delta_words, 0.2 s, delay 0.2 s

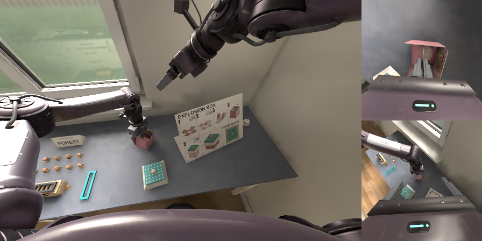R -32 203 346, -59 74 31, 47 1 88, 101. L -232 616 391, -3 100 -5, 39 6 92, 4. Base. Head 0 50. Camera 695, 0 77 64, 100 0 0

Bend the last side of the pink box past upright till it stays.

R right 86 down 51 away 31 tipnear 1 cw 6 tipright 1 close 9 L left 17 up 13 near 40 tipaway 4 tipright 2 open 18 B500500500
